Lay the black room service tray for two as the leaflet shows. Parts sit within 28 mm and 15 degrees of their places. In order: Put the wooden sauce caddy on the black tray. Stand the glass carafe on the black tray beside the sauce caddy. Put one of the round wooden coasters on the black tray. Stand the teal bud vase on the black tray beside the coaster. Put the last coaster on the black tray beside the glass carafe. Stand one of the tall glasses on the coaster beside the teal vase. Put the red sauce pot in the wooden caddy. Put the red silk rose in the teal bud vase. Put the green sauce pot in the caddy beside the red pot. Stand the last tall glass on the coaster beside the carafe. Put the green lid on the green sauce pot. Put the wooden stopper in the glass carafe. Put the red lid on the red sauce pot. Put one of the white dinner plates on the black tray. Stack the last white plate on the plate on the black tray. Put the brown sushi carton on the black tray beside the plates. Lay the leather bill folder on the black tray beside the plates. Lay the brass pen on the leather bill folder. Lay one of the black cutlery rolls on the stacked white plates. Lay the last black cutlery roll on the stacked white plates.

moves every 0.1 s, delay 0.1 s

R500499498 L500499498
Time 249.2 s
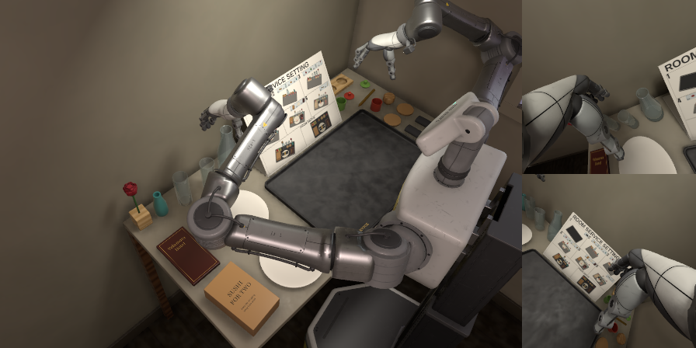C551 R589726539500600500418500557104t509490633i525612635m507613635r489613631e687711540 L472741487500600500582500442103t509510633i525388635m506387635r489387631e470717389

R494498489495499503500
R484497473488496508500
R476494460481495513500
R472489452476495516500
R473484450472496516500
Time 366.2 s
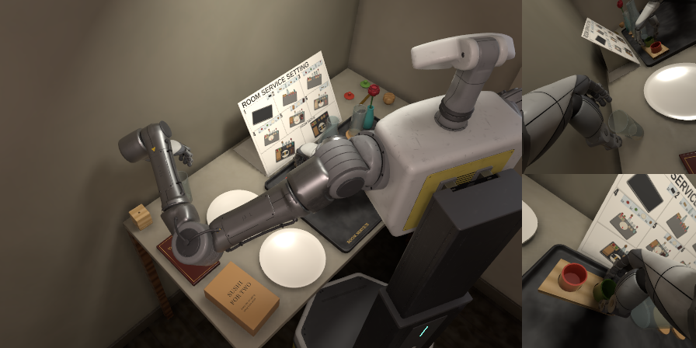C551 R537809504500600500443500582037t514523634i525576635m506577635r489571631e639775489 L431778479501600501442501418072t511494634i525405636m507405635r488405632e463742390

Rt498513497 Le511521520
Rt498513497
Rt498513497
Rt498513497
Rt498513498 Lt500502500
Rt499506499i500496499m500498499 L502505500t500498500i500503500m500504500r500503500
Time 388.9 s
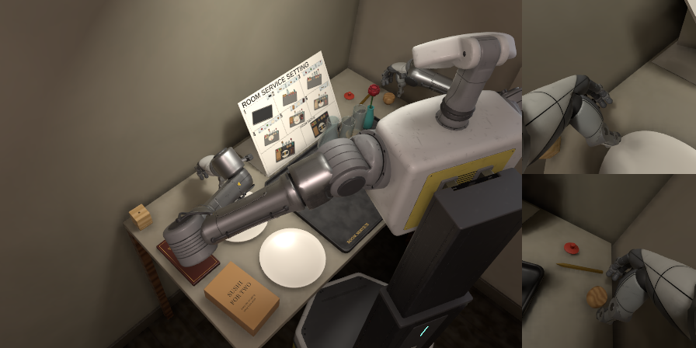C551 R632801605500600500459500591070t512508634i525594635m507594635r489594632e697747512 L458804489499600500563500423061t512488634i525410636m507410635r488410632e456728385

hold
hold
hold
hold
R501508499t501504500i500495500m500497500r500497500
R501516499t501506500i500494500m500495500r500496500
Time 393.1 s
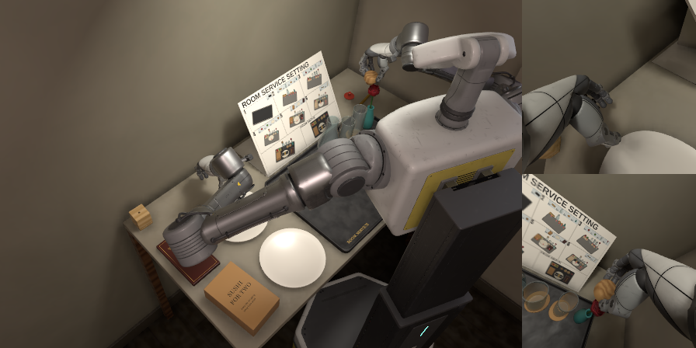C551 R592752562500600500435500576039t514524634i526578635m507579635r489571632e687738525 L458804489499600500563500423061t512488634i525410636m507410635r488410632e456728385

R463498458500492500500t504539486
R463499458499492500500t504539486
R464498458499492500500t504539486
R466499460499492501500t504539486
R469500464500493501500t504539486
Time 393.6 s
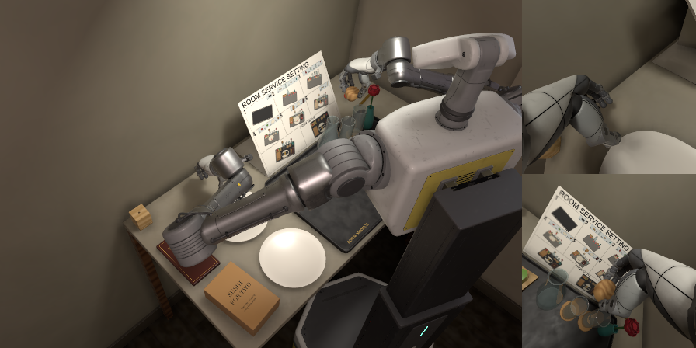C551 R572752540501600500425500566039t514524634i526578635m507579635r489571632e669742528 L458804489499600500563500423061t512488634i525410636m507410635r488410632e456728385

R474503470500494500500t504539486
R480504475500495500500t504539486
R486507481t504539486
R491508487500498501500t504539486i496473492
R496505493499498501500t504539486
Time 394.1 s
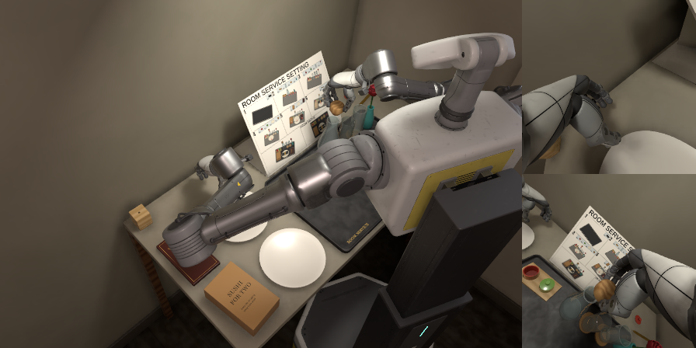C551 R560755527501600501420500560039t514524634i526578635m507579635r489571632e658746527 L458804489499600500563500423061t512488634i525410636m507410635r488410632e456728386

Rt504539486
Rt504539486
Rt504539486
Rt504539486
Rt504539486
Rt504539486
Rt504539486
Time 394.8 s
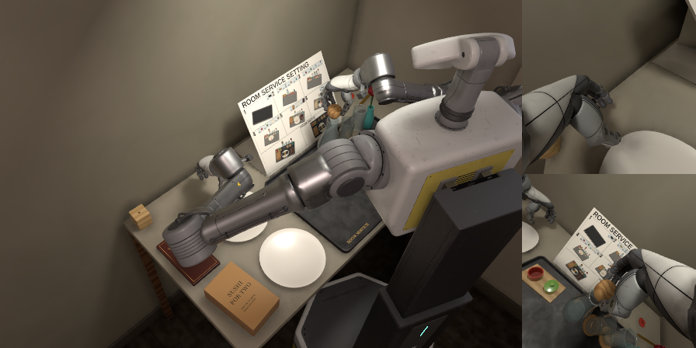C551 R560756526500600500419500559039t514524634i526578636m507579635r489571632e658746527 L458804489499600500563500423061t512488634i525410636m507410635r488410632e456728385

Rt504539486
Rt504539486
R501500499t504539486
R501504499t504539486
R501508499t504539486
R502510499t504539486
R502510499501500500500t504539486
R502510499t504539486
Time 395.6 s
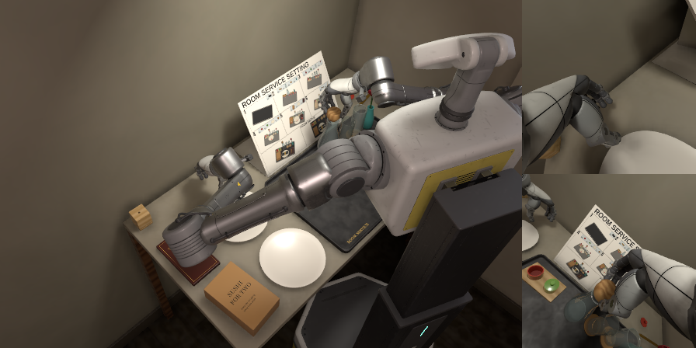C551 R560760526500600500419500559039t514524634i526578636m507579635r489571632e659748525 L458804489499600500563500423061t512488634i525410636m507410635r488410632e456728385

R501510499t504539486
R502512500t504539486
R502514500t504539486
R502515500t504539486
R502515500t504539486
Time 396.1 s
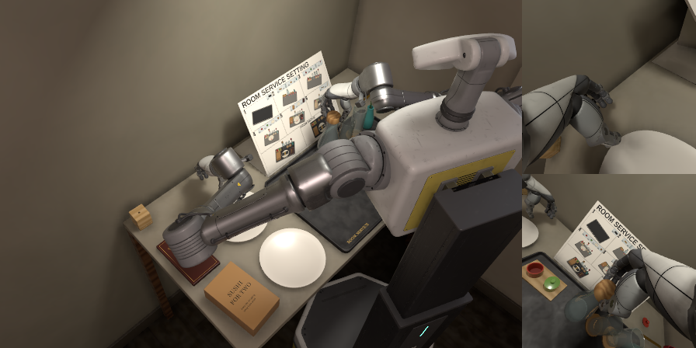C551 R560763526499600501419499559039t514523634i525578635m507579635r489571632e660750523 L458804489499600500563500423061t512488634i525410636m507410635r488410632e456728386

R502513500t504541485i497475492m500486496
Rt504541485
R502504500t504541485
R502500500t504541485
R502498500t504541485
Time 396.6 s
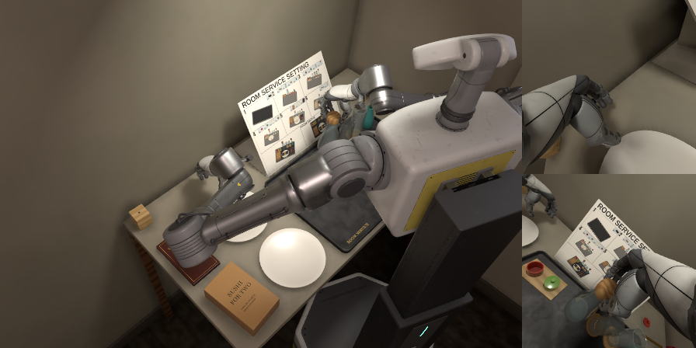C551 R560764526500600501419499558039t514523634i526578635m507579635r489571632e661751523 L458804489499600500563500423061t512488634i525410636m507410635r488410632e456728386

R502496500t504541485
R502495499t504541485
Rt504540485
Rt504540485
Rt504540485
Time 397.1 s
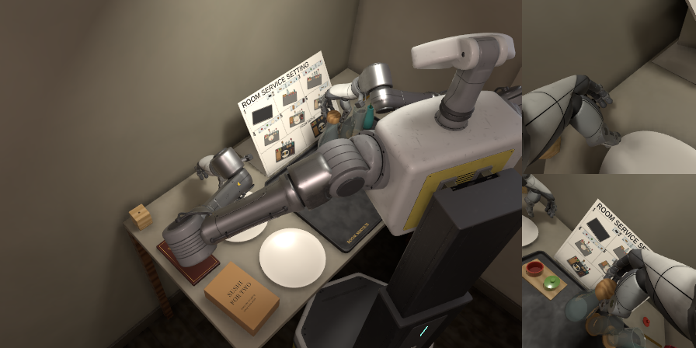C551 R560764526500600500419500559039t514523634i526578635m507579635r489571632e660750523 L458804489499600500563500423061t512488634i525410636m507410635r488410632e456728385

Rt505543483i497473492m500484495
R501500500t506550477i496468489m499481494
R501503499t507551476
R502506499t507551476i496467488m500481493
R502507499t507551476
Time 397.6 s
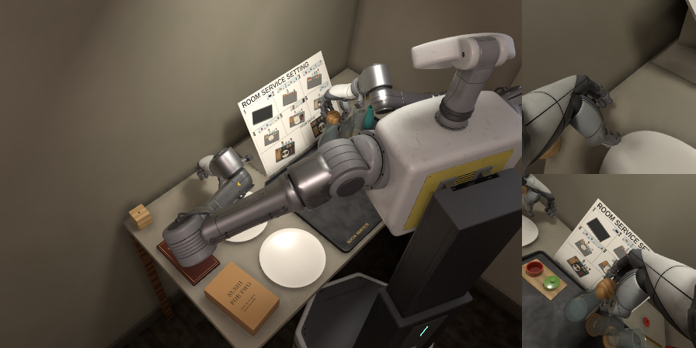C551 R560764526500600501419499559038t514524634i526578635m505579635r489571632e661751523 L458803489499600500563500423061t512488634i525410636m507410635r488410632e456728385

R502510500t507551476
R501513500t507551476
R501515500499500499500t507551475i494469488m499481494
R501517500t507551476i494469489
R501515500t507551475
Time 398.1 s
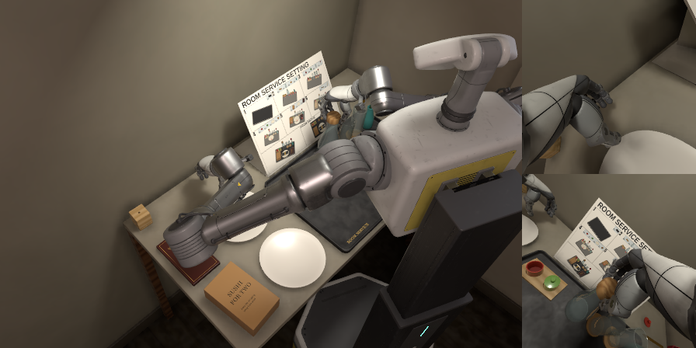C551 R560766526499600501419499559038t514524634i528577635m505579635r489571632e661752522 L458803489499600500563500423061t512488634i525410636m507410635r488410632e456728386

Rt507551475
R502502500t507549475i493469488m501478494r500497500
R503497500t507549475r500495500
R502492500t507549475e499493506
R502488500t506548476r500490497
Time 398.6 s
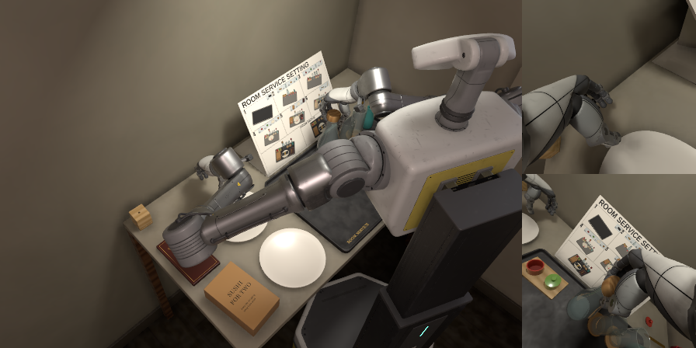C551 R560767526500600500419500559032t515528633i522575635m506578636r488570633e661751522 L458804489499600500563500423061t512488634i525410636m507410635r488410632e456728386

R502489499t506548476i499468488m500479492
Rt507550474i499467487m500478492r500493497
Rt507550474
Rt506550475i497468488
Rt506550474i493474490m500477491r501494498
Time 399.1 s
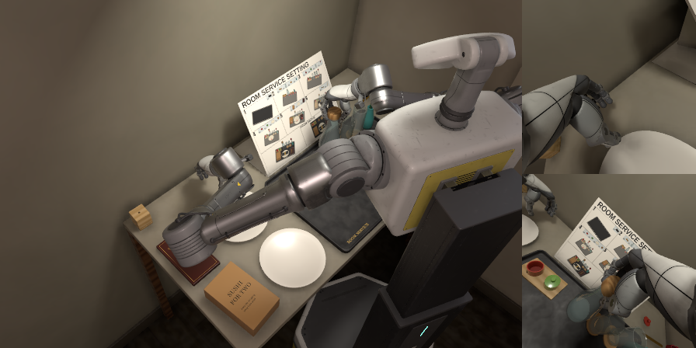C551 R560765526500600500419500559030t515528633i530570635m506578636r488568631e661750523 L458804489499600500563500423061t512488634i525410636m507410635r488410632e456728385

R501500499t506550474i492475490
R501503499t506550474
R501506499t506550474
R502508499t506550474i493473489
R502508499t507550474
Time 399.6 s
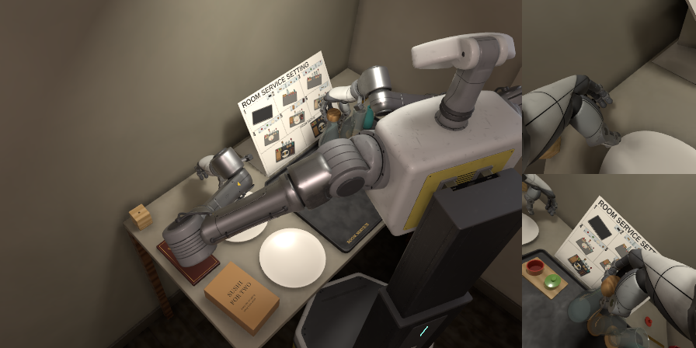C551 R560768526500600500419500559030t515528633i528571635m506578636r488567631e662751522 L458804489499600500563500423061t512488634i525410636m507410635r488410632e456728385

R502507500t507550474r500496499
R501511500t507550474
R501514500t507551474r501497499
R501518500t507550475i495472488m500479493r501495498
R501521500t507550474r501494498
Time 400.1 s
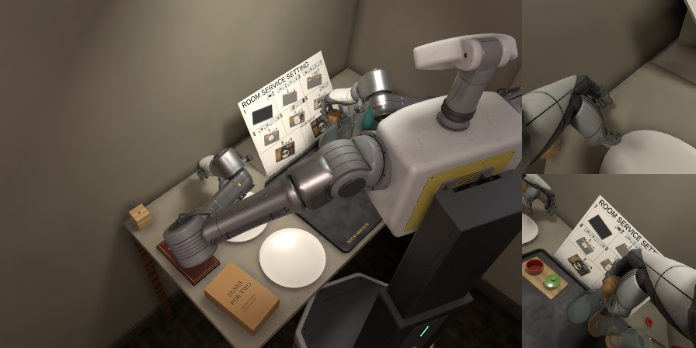C551 R560769526499600501419498559030t515527633i524570634m506577635r488567631e662752521 L458803489499600500563500423061t512488634i525410636m507410635r488410632e456728386

R501520500t507551474
R503515502t507551474
R505510503t507551474
R505503503t507551474
R504497502t507551474
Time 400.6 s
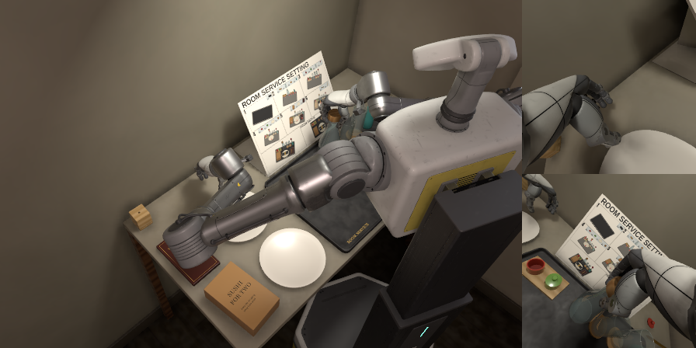C551 R559770526500600501419499558029t515527633i519570634m506575636r487569632e662752521 L458804489499600500563500423061t512488634i525410636m507410635r488410632e456728386

R503492500t507551474
R503490499t507551474
Rt507551474
Rt507551474i503472489
Rt507551474
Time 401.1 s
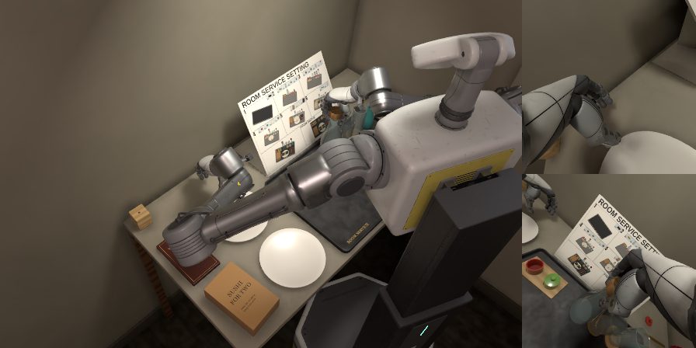C551 R560768526500600500419500559029t515527633i518570634m506575636r487569632e662752522 L458804489499600500563500423061t512488634i525410636m507410635r488410632e456728385

Rt507551474
R500498498t507551474
R498498496t507551474
R497498495t507551474
R497499495t507551474
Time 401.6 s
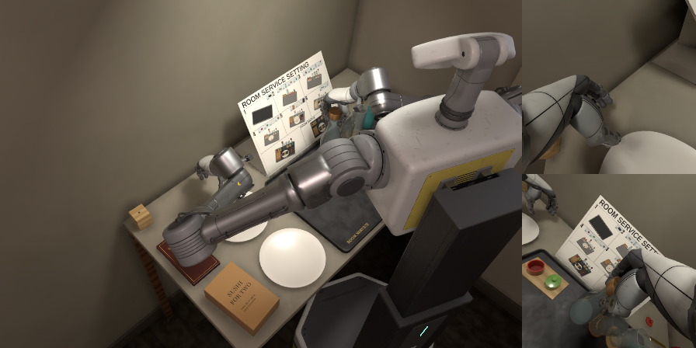C551 R559768525500600500419500559029t515527633i518570634m506575636r487569632e660752522 L458804489499600500563500423061t512488634i525410636m507410635r488410632e456728385

R498500496t507551474
R500501497t507551474
R501501498t507551474
R501501499t507551474
R501501499t507551474
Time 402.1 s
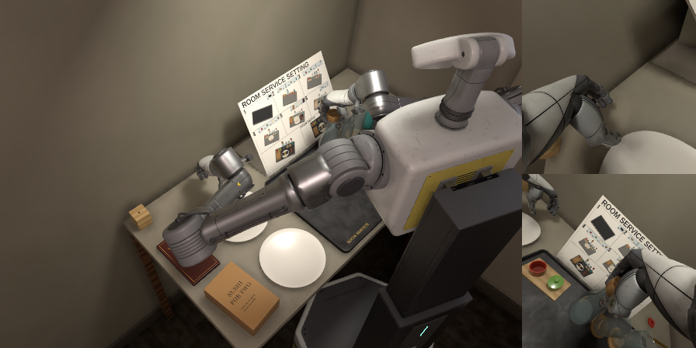C551 R558769524500600500419500559029t515527633i518570634m506575636r487569632e659753521 L458804489499600500563500423061t512488634i525410636m507410635r488410632e456728385

R501501499t507551474
R501500499t507551474i503472488
R502501499t507551474
R502502499t507551474
R501498500t507551474
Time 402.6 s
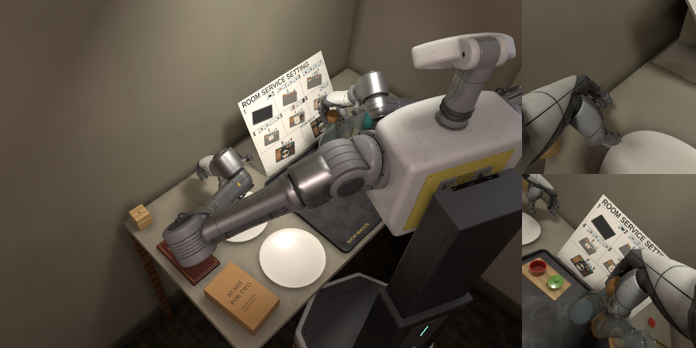C551 R558770524500600500419500559029t515527633i518570634m506575636r487569632e660753520 L458804489499600500563500423061t512488634i525410636m507410635r488410632e456728386

Rt507551474
R501498500t507551474
Rt507551474
Rt507551474
Rt507551474
R501500499t505543482i503476491m500484494r501492497
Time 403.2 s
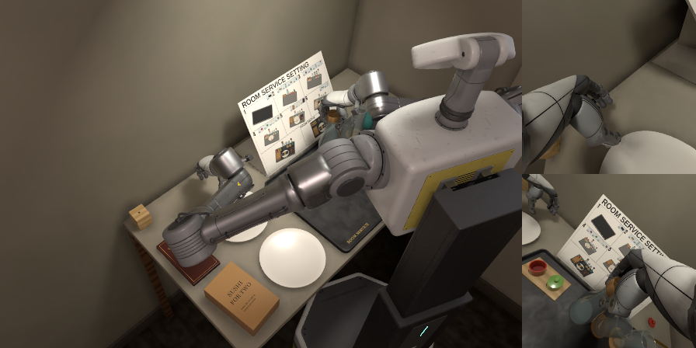C551 R558769524500600500419500559029t515527633i518570634m506575636r487569632e660753521 L458804489499600500563500423061t512488634i525410636m507410635r488410632e456728385

Rt501518496i502491498m500494498r501497499
R502501499t500499500i499500500m500500501r500501500
Ri498502500m500501500
Rt500501499i498502500m500501500r500501500
Rt500501499i499502500m500502499r500501500
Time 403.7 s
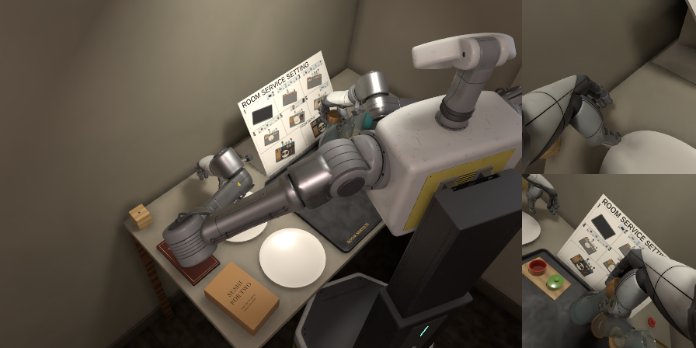C551 R558770524500600500419500559034t514523634i519571634m506577636r487571632e660753520 L458804489499600500563500423061t512488634i525410636m507410635r488410632e456728386

Rt500500499i499503500m500503500r500503500
R501500499t499496500i501508501m500506500r500508500
Rt499493501i501512501m500507500r501514499
Rt498490501i503514501m501509499r501514499
Rt498490500i503514500m501509499r501512500
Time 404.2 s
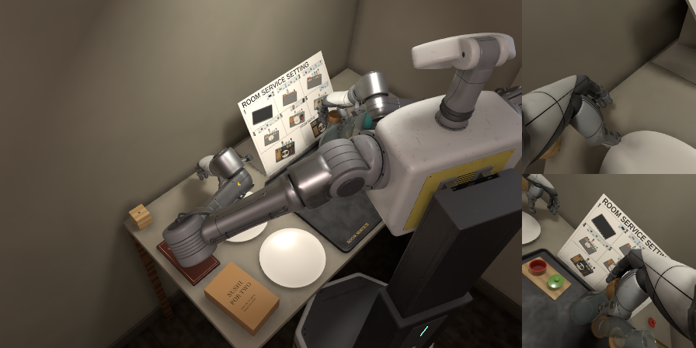C551 R558770524500600500419500559052t513516634i520583635m506585636r488584631e660753520 L458804489499600500563500423061t512488634i525410636m507410635r488410632e456728386

Rt499493500i502511500m501508499r501508500
R501498499i503506500m500504500
R501491499t500499500i503501500m500501500
R502481499m500499500
R502474499t500501500i501499500
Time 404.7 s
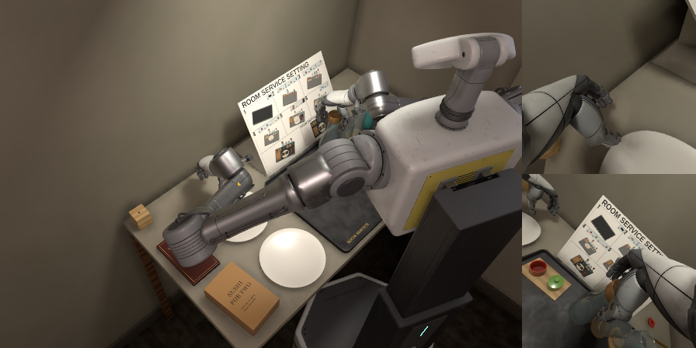C551 R558767524500600500419500559066t512509634i524592635m507592635r489592631e659752522 L458804489499600500563500423061t512488634i525410636m507410635r488410632e456728385

R501472499
R501475500
R501480500
R502488499
hold
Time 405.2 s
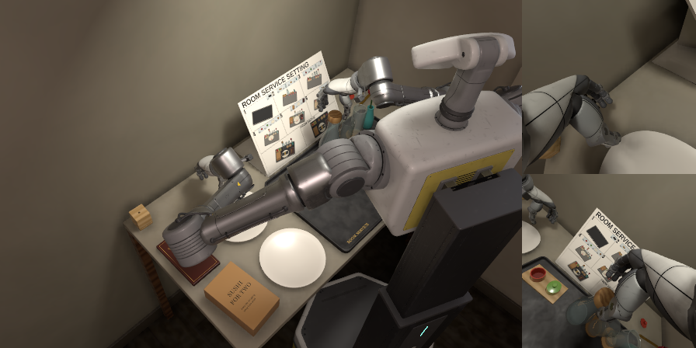C551 R558756524500600500419500559065t512510634i525592635m507592635r489592631e655747526 L458804489499600500563500423061t512488634i525410636m507410635r488410632e456728386

hold
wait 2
R502499500t501503500i500497500m500497500r500497500
R503498501t501505500i500495500m500495500r500495500
R504498501t501505500i500495500m500495500r500495500
R504498501t501505500i500495500m500495500r500495500
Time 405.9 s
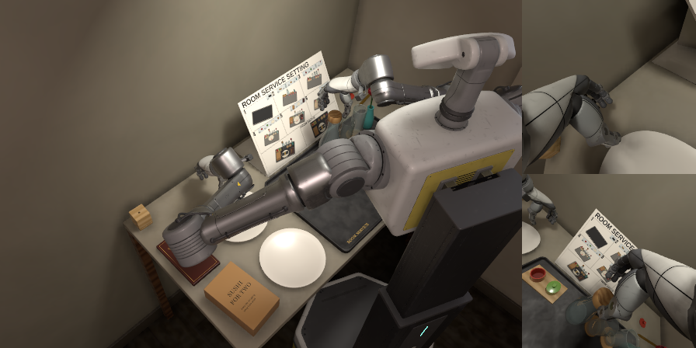C551 R559755524500600500419500559057t513514634i525587635m507587635r489588631e655747526 L458804489499600500563500423061t512488634i525410636m507410635r488410632e456728385

R504499501t501504500i500495500m500495500r500495500
Rt501504500i500495500m500495500r500495500
R503500500t501503500i500495500m500495500r500495500
R503499501t501504500i500495500m500495500r500495500
R504499501i500495500m500495500r500495500
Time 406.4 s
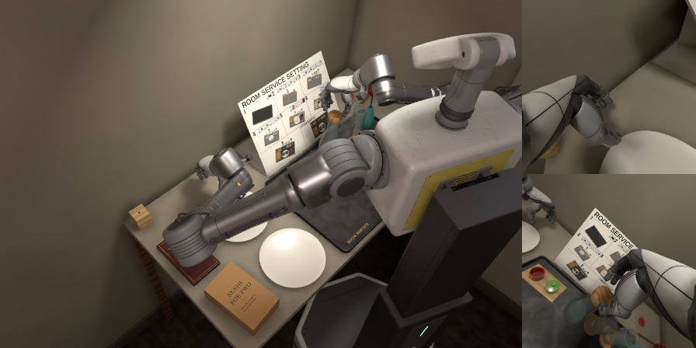C551 R560755525500600500419500559044t514520634i525580635m507580635r489580631e657747526 L458804489499600500563500423061t512488634i525410636m507410635r488410632e456728385

R504499501t501504500i500495500m500495500r500495500
R504500501i500495500m500495500r500495500
Rt501504500i500495500m500495500r500495500
R503499501i500495500m500495500r500495500
R503499501t501504500i500495500m500495500r500495500
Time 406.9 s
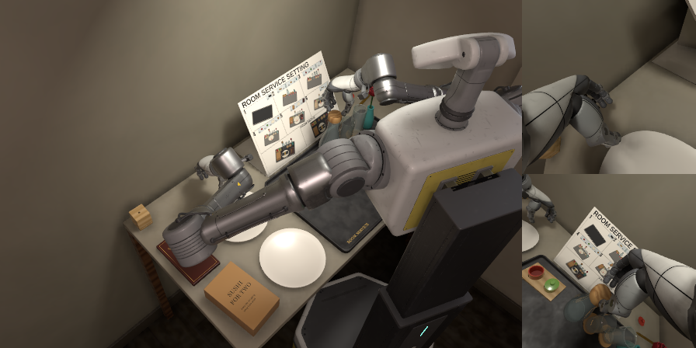C551 R561755526500600500419500559031t514525634i525572635m507572635r489572631e658747526 L458804489499600500563500423061t512488634i525410636m507410635r488410632e456728385

R503499500i500495500m500495500r500495500
Rt501504500i500495500m500495500r500495500
Ri500495500m500495500r500495500
Rt501504501i500495500m500495500r500495500
R501501499t501504501i500495500m500495500r500495500
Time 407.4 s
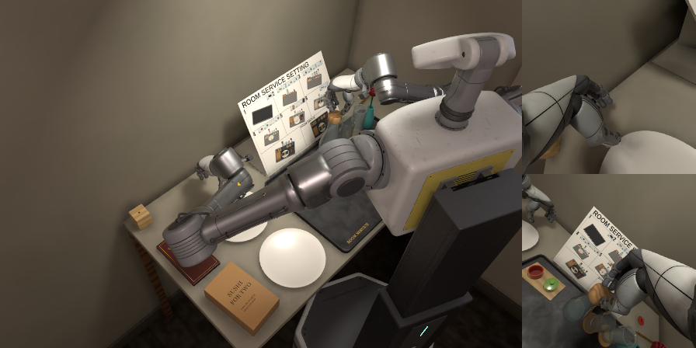C551 R561755526500600500419500559018t515530634i525564636m507564635r489564631e658747526 L458804489499600500563500423061t512488634i525410636m507410635r488410632e456728385

R502503499t501504500i500494500m500495500r500495500
R502503500t501506500i500494500m500495500r500495500
R502503500t501506500i500494500m500495500r500495500
R501502499t501505500m500495500r500495500
R501502499t501505500r500497500
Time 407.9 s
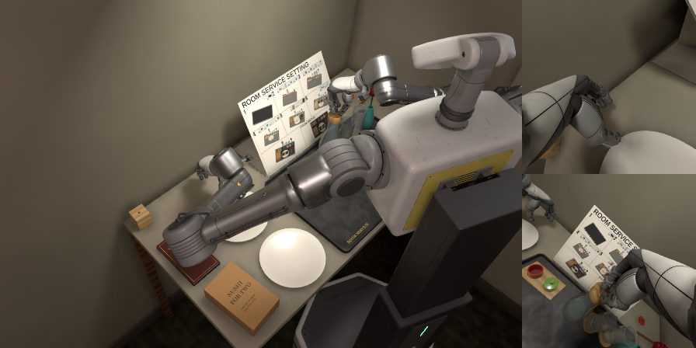C551 R561757526500600500419500559002t516538635i525556636m507556636r489557632e659748525 L458804489499600500563500423061t512488634i525410636m507410635r488410632e456728385

Rt501505500
Rt501505500
Rt501506500
Rt500504499i500497499
Rt501511496i499494497m500497498
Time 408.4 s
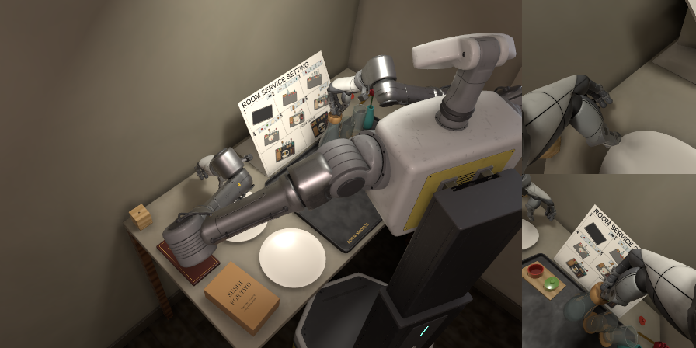C551 R561757526500600500419500559000t517543635i525555636m507555635r489555632e659748525 L458804489499600500563500423061t512488634i525410636m507410635r488410632e456728386

R501503499t501514495i498492497m500496498
R502505499t502518493i497490496m499495497
R502508499t501515494i498491496m499497498
R501510500t502520492i498488495m499495498
R501511501t502520492m500496498
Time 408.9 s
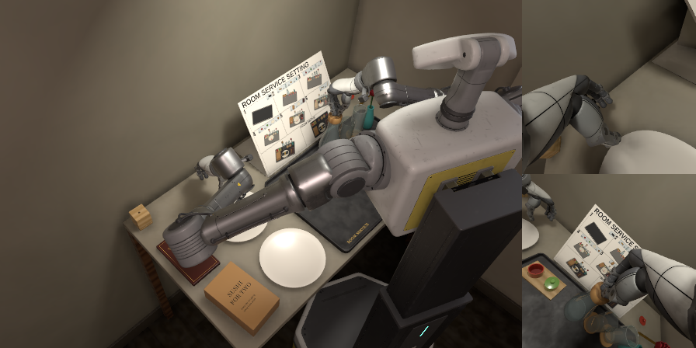C551 R561759526500600500419500559000t518546634i525554635m506553634r489555632e660749524 L458804489499600500563500423061t512488634i525410636m507410635r488410632e456728386

R501512500t502519492i497489495
R501515499t502519492
R501517499t502519492
R501518500t502519492
Rt502519492
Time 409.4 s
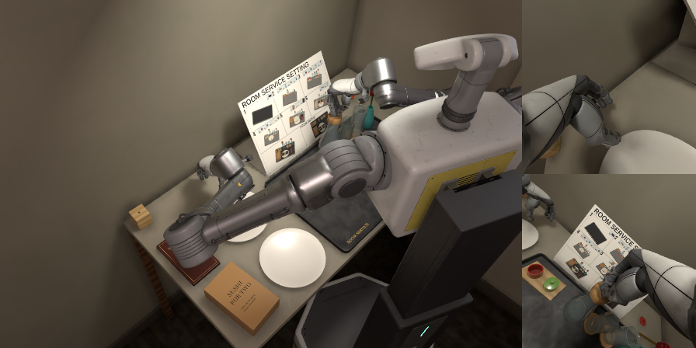C551 R561759526499600501419499559000t518546634i526553635m506552634r489555632e660749524 L459803489499600500563500423061t512488634i525410636m507410635r488410632e457728386

Rt502519492
Rt502519492
R501519500t502519492
Rt502519492
R501518500t502519492
Rt502519492
Rt502519492
Rt502519492
Rt502519492
Rt502519492
Rt502518492
R501514500t501511495i497495497m500502499r500503500
R501510500t499497499i499506500m500510501r500509500
R501504500t498488501i501514501m500513501r500510499
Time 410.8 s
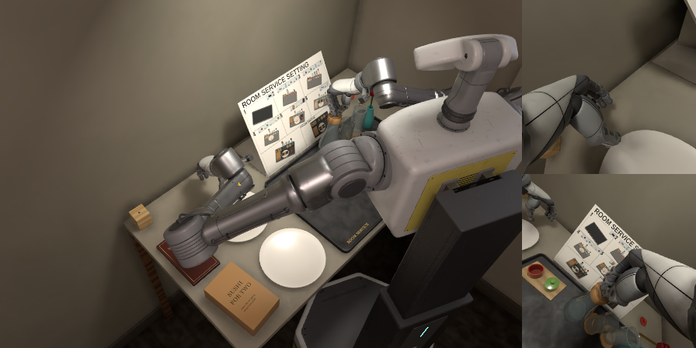C551 R561759526499600500419500558000t518546633i525554634m506555634r489559631e660749524 L458804489499600500563500423061t512488634i525410636m507410635r488410632e456728386

R502498500t498486501i500515501m500514502r500511500
R502492499t497485502i500516501m500510501
R502487498t498489502i499511501
R502486498t500498500i499502500m500501500
R502488499t500502500i500498500
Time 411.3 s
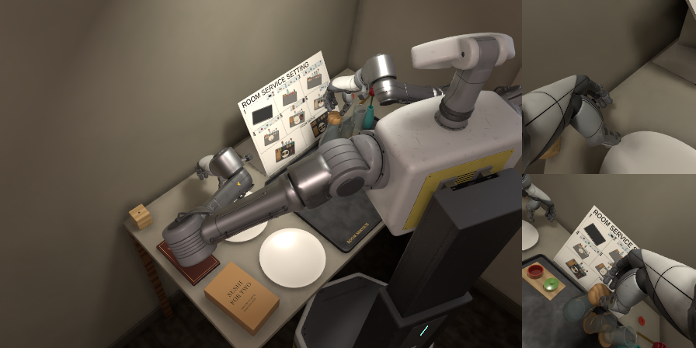C551 R561755526500600500419500559025t515529635i525572635m506569635r489569631e658747526 L458803489499600500563500423061t512488634i525410636m507410635r488410632e456728385

R501493499i500496500
hold
hold
hold
R507502512500498500500t500498500i500502500m500502500r500502500
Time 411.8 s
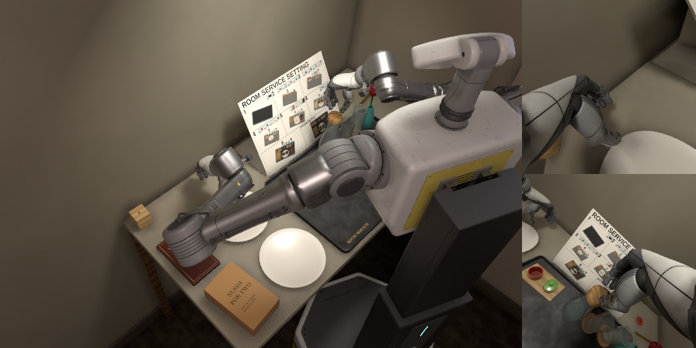C551 R561753526500600500419500559020t516532634i525569635m506569635r489569631e657746526 L458804489499600500563500423061t512488634i525410636m507410635r488410632e456728385

R511505527500497500500t499495500i500506500m500505500r500505500
R515511539500496501500t499494500i500507500m500506500r500506500
R517517543500495501500r500505500
R518521545500495500500
R518522546500495500500
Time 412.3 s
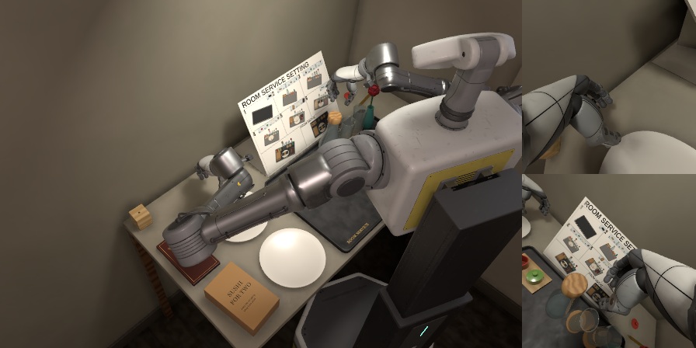C551 R568760545501600500415501552033t515526634i525576635m506575635r489576631e671743527 L458803489499600500563500423061t512488634i525410636m507410635r488410632e456728385

R518522545501495501500
R518521545501495501500
R518522545501495501500
R518522545500495501500
R518522545500495500500
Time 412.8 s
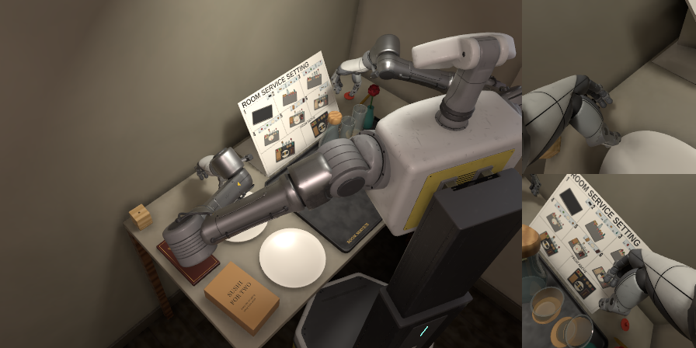C551 R576772569500600499410500544033t515526634i525576635m506575635r489576631e679739527 L458804489499600500563500423061t512488634i525410636m507410635r488410632e456728385

R517522544501495500500
R516524543501495501500
R516526542501495501500
R516528541501496500500
R515530539501496500500
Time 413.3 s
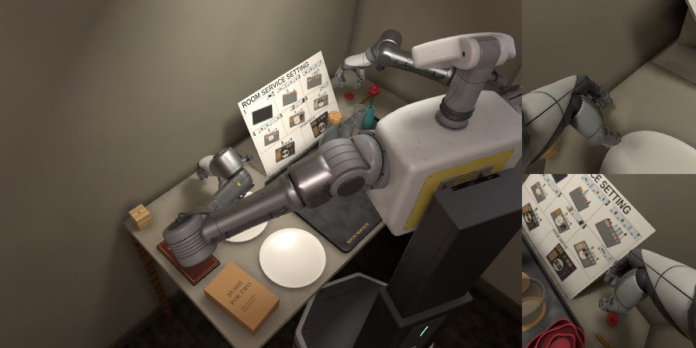C551 R585785592500600499406500535033t515526634i525576635m506575635r489576631e677736530 L458804489499600500563500423061t512488634i525410636m507410635r488410632e456728385

R514531537501496500500
R513530534501496500500
R512526529501497500500
R510521525501497500500
R508516520
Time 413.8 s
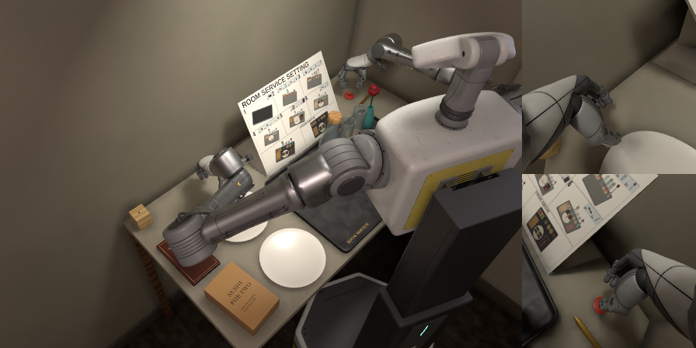C551 R591800609500600500404500529033t515526634i525576635m506575635r489576631e665734533 L458804489499600500563500423061t512488634i525410636m507410635r488410632e456728385

R506512515501498500500
R504507507
hold
hold
hold
